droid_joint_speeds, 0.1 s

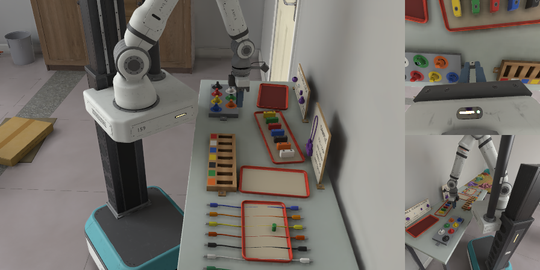R joints -70 28 131 -2 21 11, 198 362 92, 1 -1 -100, 87 -49 1, 12. Torso joints 522. Base. Camera 1222 -523 846, -68 47 -56, 57 82 0

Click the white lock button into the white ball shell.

[-0.62, 0.09, -0.21, -0.09, 0.13, 0.84, 1.00, 0.000, 0.000, 0.000, 0.00]
